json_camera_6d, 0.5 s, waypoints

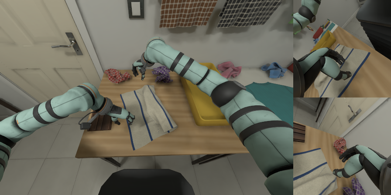R -40 -115 575, 0 63 78, -71 -54 44, 35, tips 12 16 104, 18 63 105, 3 63 105. L -99 112 471, 0 62 78, -100 5 -5, 35, tips 13 -16 104, 18 -63 105, 3 -63 105. Base. Head 0 43. Camera 543, 0 -62 -78
{"right": {"position": [-0.040, -0.115, 0.575], "rotation": [-0.700, 0.558, -0.447, -0.714, -0.544, 0.440], "gripper": 0.035, "thumb": [0.012, 0.016, 0.104], "index": [0.018, 0.063, 0.105], "middle": [0.003, 0.063, 0.105]}, "left": {"position": [-0.099, 0.112, 0.471], "rotation": [0.071, 0.779, -0.623, -0.997, 0.055, -0.045], "gripper": 0.035, "thumb": [0.013, -0.016, 0.104], "index": [0.018, -0.063, 0.105], "middle": [0.003, -0.063, 0.105]}, "base": [0.000, 0.000, 0.000], "head": [-0.001, 0.750]}

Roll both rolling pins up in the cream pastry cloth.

{"right": {"position": [-0.124, -0.072, 0.611], "rotation": [-0.685, 0.572, -0.451, -0.728, -0.536, 0.427], "gripper": 0.033, "thumb": [0.012, 0.016, 0.104], "index": [0.018, 0.062, 0.105], "middle": [0.003, 0.062, 0.105]}, "left": {"position": [-0.051, 0.157, 0.459], "rotation": [0.047, 0.781, -0.623, -0.999, 0.035, -0.031], "gripper": 0.034, "thumb": [0.013, -0.016, 0.104], "index": [0.018, -0.063, 0.106], "middle": [0.003, -0.062, 0.105]}, "base": [0.000, 0.000, 0.000], "head": [0.000, 0.750]}
